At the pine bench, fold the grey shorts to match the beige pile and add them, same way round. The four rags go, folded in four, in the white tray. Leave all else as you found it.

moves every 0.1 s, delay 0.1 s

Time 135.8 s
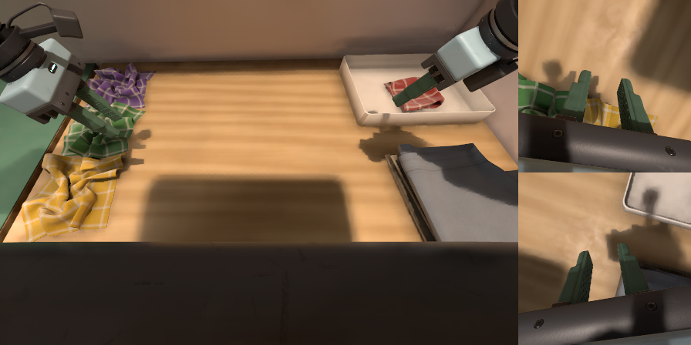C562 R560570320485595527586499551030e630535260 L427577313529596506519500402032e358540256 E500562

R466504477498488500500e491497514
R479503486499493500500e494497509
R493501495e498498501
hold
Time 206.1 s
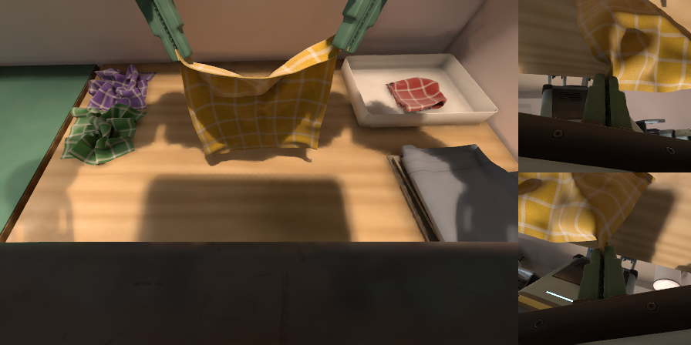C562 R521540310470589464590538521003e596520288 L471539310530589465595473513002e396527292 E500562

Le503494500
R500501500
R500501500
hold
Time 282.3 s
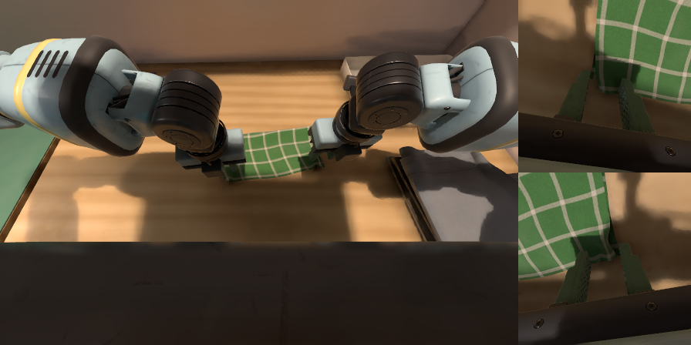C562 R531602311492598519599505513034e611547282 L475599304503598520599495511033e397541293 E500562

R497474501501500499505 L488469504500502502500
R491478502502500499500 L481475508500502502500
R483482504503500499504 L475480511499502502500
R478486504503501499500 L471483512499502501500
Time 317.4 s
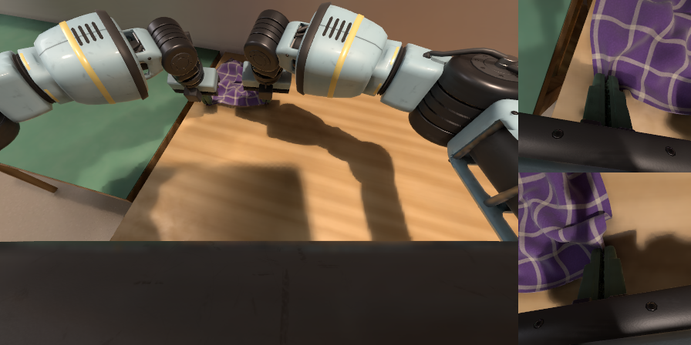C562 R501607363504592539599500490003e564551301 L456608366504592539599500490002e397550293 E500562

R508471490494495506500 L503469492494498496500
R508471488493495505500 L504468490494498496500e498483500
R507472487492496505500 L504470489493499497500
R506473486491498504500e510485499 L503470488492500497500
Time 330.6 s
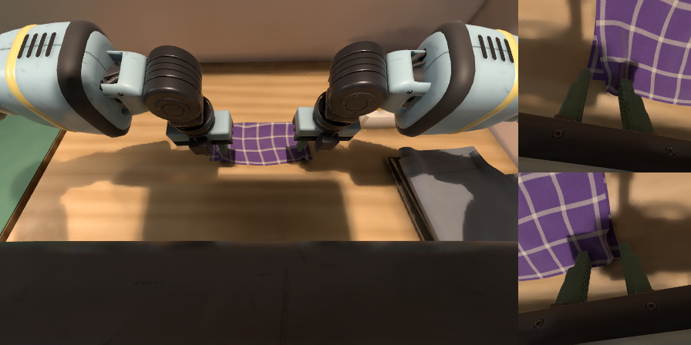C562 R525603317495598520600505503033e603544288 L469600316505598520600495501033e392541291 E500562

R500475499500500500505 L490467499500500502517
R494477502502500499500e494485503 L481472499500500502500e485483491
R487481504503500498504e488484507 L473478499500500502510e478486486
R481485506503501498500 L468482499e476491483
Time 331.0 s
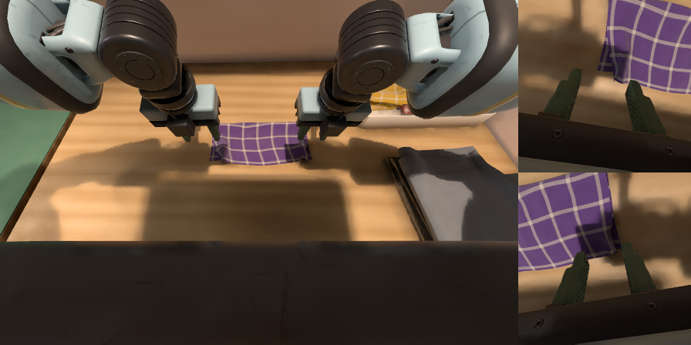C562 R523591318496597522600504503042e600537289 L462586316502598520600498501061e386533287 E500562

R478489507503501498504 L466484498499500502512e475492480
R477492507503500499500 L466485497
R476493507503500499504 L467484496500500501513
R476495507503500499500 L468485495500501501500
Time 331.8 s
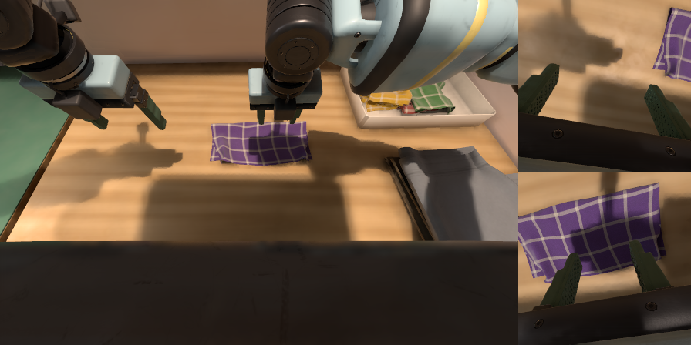C562 R503588325499596529600500502060e579534298 L433573311500598520600500500109e365530266 E500562

R479510507 L469490489
R487506504 L481495492
R496502501 L494498497
hold
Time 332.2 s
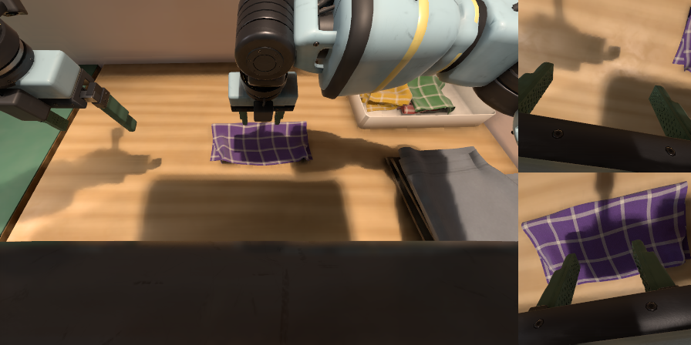C562 R497590327500596529600500502060e574536299 L425570308500598520600500499110e360531258 E500562

hold
hold
hold
L499501500
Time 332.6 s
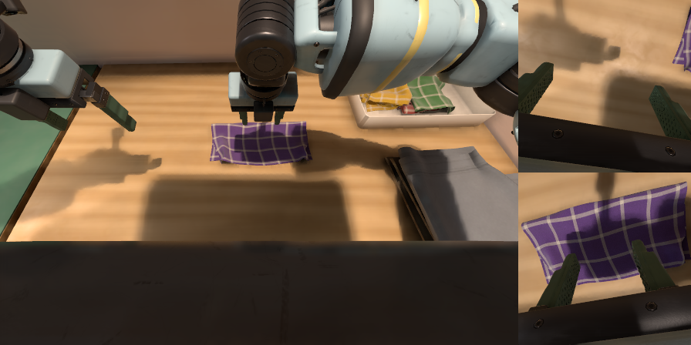C562 R497590327499596530600500502060e574536299 L425570308500598520600500499110e360531258 E500562

R500500499 L498501500
hold
hold
hold
R499513501
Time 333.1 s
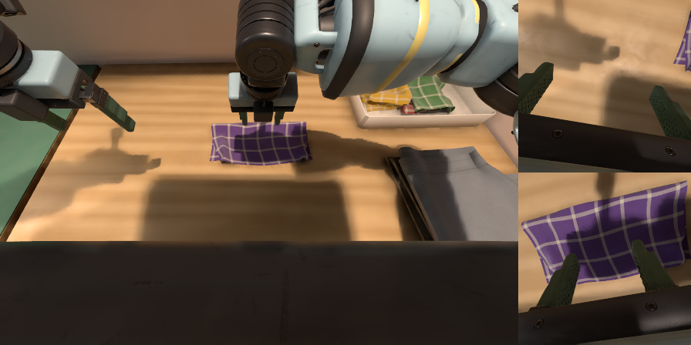C562 R497590326499596530600500502060e574536299 L424570308500598520600500499110e359531258 E500562

R499527502e498511501
R499533503500499500500
R499533502
R500533501
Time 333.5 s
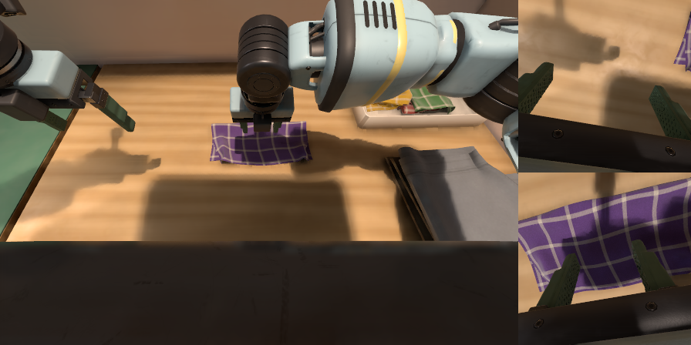C562 R496599327499596530600500502060e573540300 L424570308500598520600500499110e359531258 E500562

R500530500
R500519500
hold
R500503500500500500490
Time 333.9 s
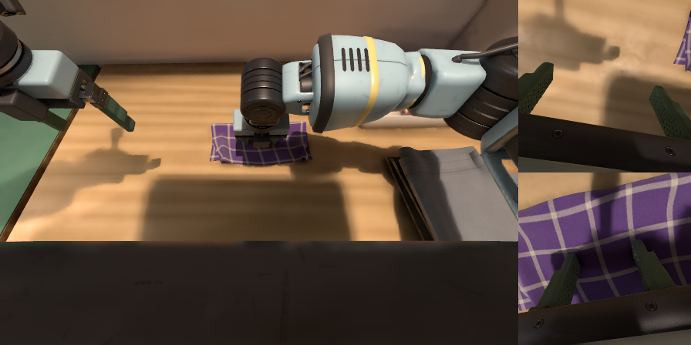C562 R496610327499595530600500503060e572547300 L424570308500598520600500499110e359531258 E500562

R500503500500500500490 L500500501
R500503500499500500490
hold
R500503500500500501492
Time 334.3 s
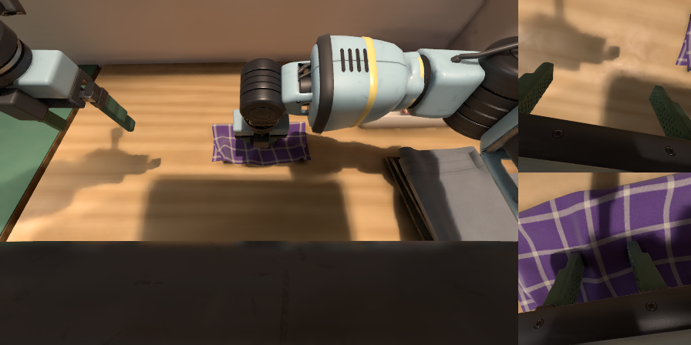C562 R496610327500595530600499503051e572547300 L424570308500598520600500499110e359531258 E500562

hold
hold
hold
R500503499499500500492
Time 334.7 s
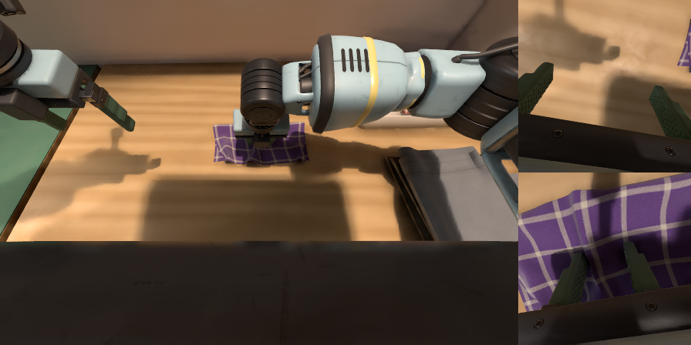C562 R496610327499595530600500503043e572547300 L424570308500598520600500499110e359531258 E500562

hold
hold
hold
R499503500500500501492
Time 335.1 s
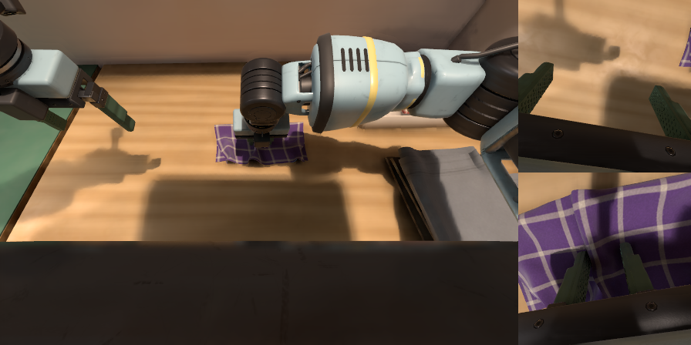C562 R496610327500595530600499503036e572547300 L424570308500598520600500499110e359531258 E500562

hold
hold
R500503499499500500500
R500503499499500500492
hold
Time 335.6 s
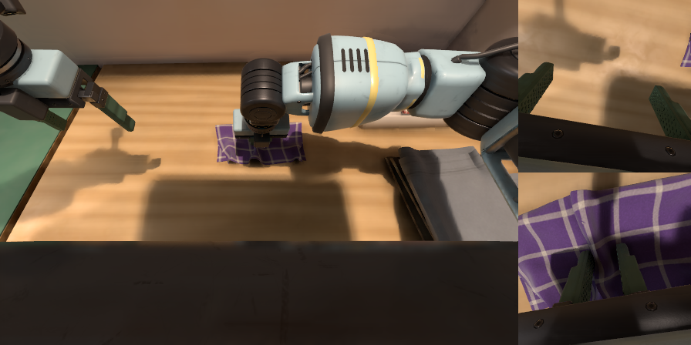C562 R496610327499595530600500503028e572547300 L424570308500598520600500499110e359531258 E500562

R500503500500500500490
R500503500500500500490
R500503500499500500503
hold
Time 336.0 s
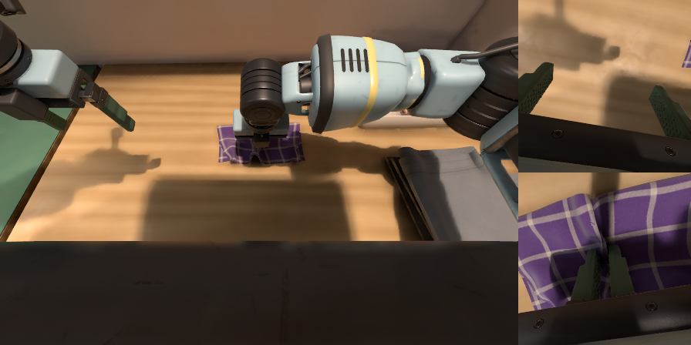C562 R496610327499595530600500503012e572547300 L424570308500598520600500499110e359531258 E500562

hold
hold
R500503499500500500496
hold
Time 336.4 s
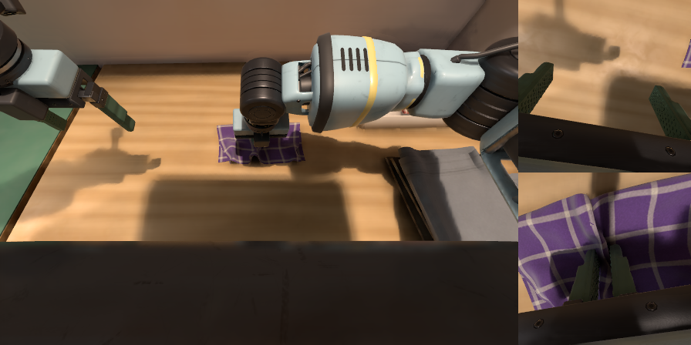C562 R496610327499596530600500503015e572547300 L424570308500598520600500499110e359531258 E500562

hold
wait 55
R501498500
R501492499e502493500
R500487500500500500495e502489500
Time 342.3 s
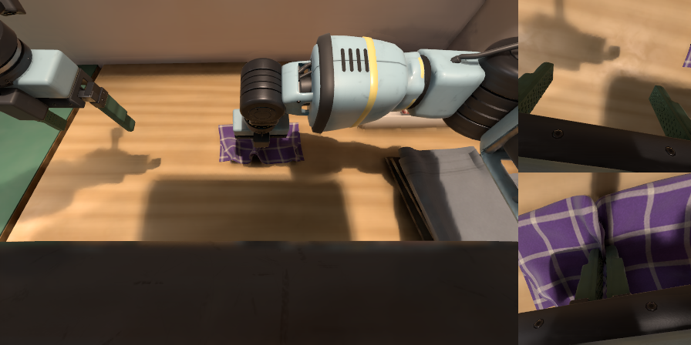C562 R496610327499596530600500503005e572546300 L424570308500598520600500499110e360531258 E500562

R500485500
R500486500
R500488500
R500492500
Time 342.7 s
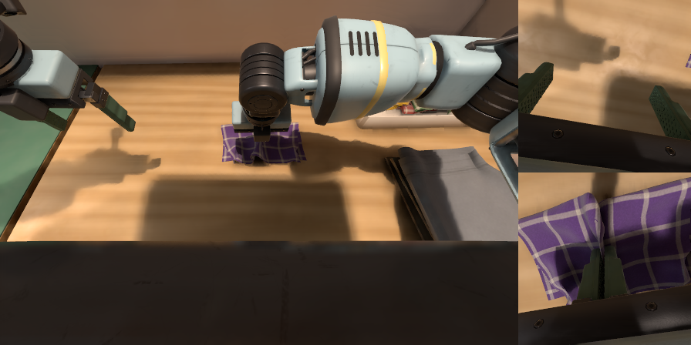C562 R496604327499595530600500503003e573543300 L424570308500598520600500499110e359531258 E500562

hold
hold
hold
hold
R500489500
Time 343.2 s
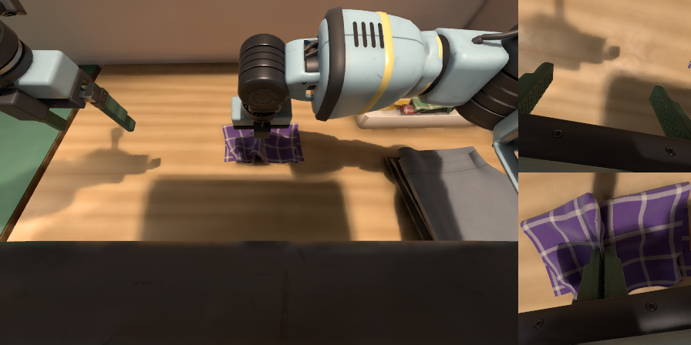C562 R496603327500595530600500503003e573542300 L424570308500598520600500499110e359531258 E500562

R500479500
R500474500
R500476499
R501475500e501485499
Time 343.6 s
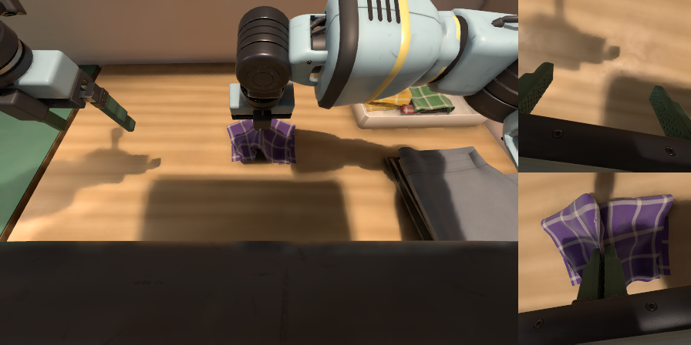C562 R496594327499595530600500503003e573539300 L424570308500598520600500499110e359531258 E500562

R502476501e504483498
R504475503501500500500
R506475504
R507477504501500500500
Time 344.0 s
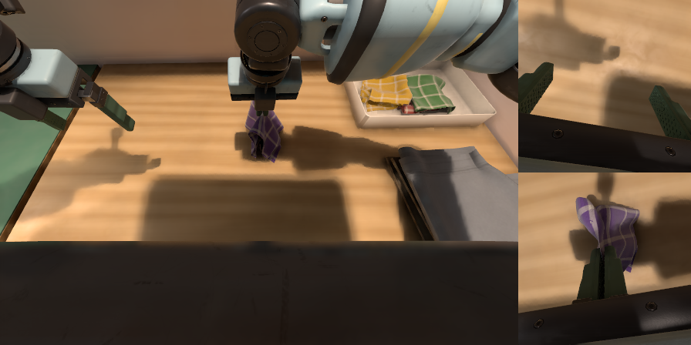C562 R498583328500595531600500503003e574532299 L424570308500598520600500499110e360531258 E500562

R508477505
R509478505501501500500
R509479505
R506487503501500500500
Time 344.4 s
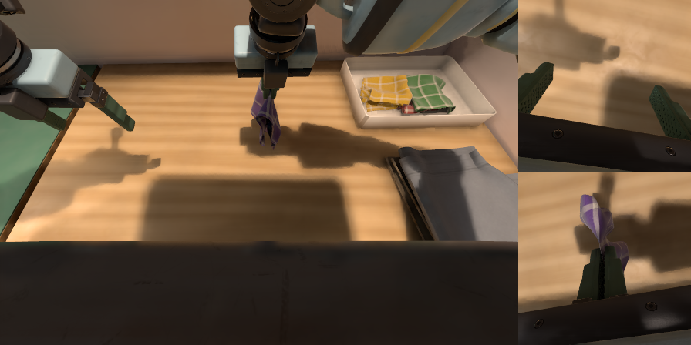C562 R501573330499595532600500502003e577527298 L424570308500598520600500499110e360531258 E500562

hold
hold
hold
hold
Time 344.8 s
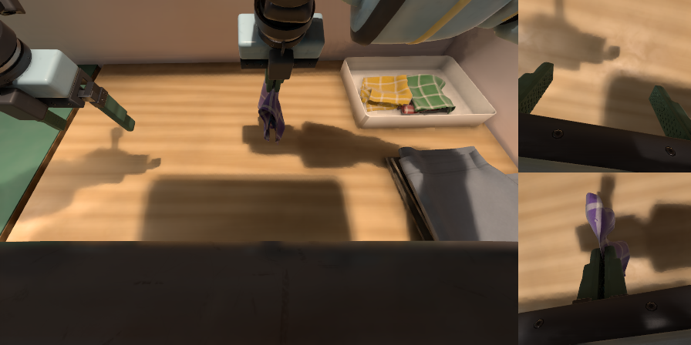C562 R502571330500595533600500502003e578526297 L424570308500598520600500499110e360531258 E500562

hold
hold
hold
hold
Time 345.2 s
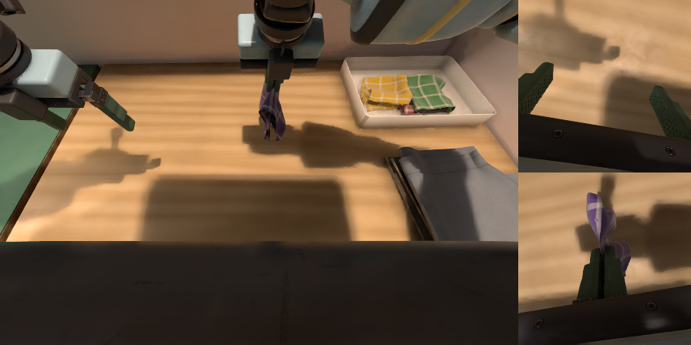C562 R502571330500595533600500502003e578526297 L424570308500598520600500499110e360531258 E500562

hold
hold
hold
hold
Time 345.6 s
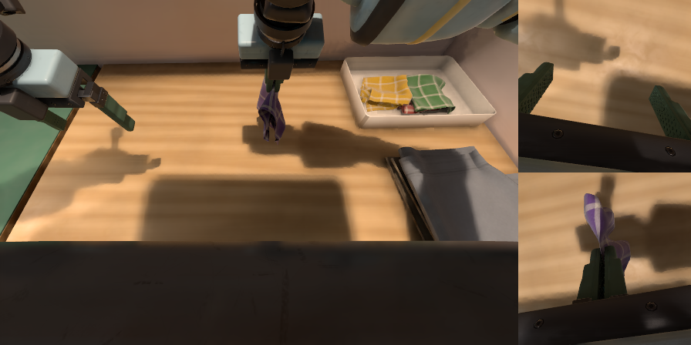C562 R502571330500595533600500502003e578526297 L424570308500598520600500499110e360531258 E500562

hold
hold
hold
hold
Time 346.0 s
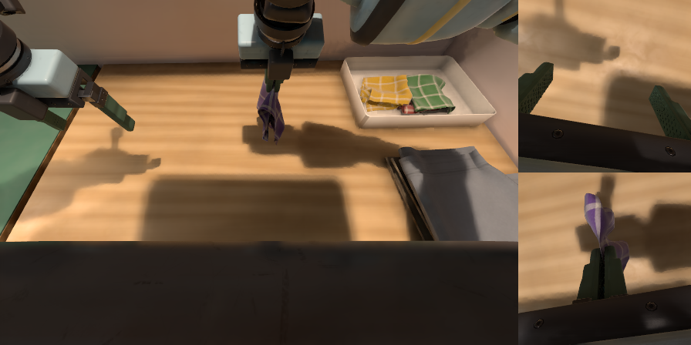C562 R502571330500595533600500502003e578526297 L424570308500598520600500499110e360531258 E500562

hold
R508500510500500503500
R517500519500500505500
R522500523500501506500
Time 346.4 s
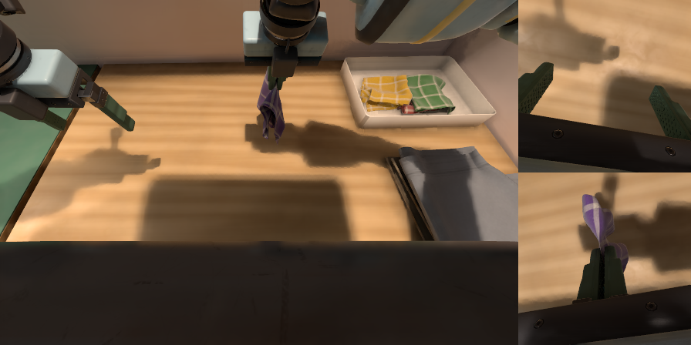C562 R506571334496595532600503502003e582528296 L424570308500598520600500499110e360531258 E500562

R521500522501500505500e520504494
R521500522501500505500e520505494
R522501521501500506500e520506493
R523502520501501506500
